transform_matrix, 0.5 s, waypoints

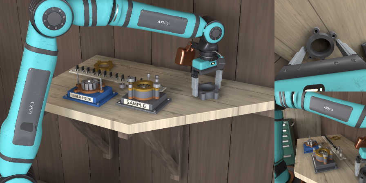R 560 -513 20, 0 0 -100, -86 50 0, 102. Camera -925 -918 712, 83 38 -42, 41 -91 -2
matrix: -0.502 -0.865 0.002 0.560 -0.865 0.502 0.001 -0.513 -0.002 -0.001 -1.000 0.020; gripper: 0.102

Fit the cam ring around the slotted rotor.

matrix: -0.502 -0.865 0.002 0.559 -0.865 0.502 0.001 -0.512 -0.002 -0.001 -1.000 0.020; gripper: 0.070
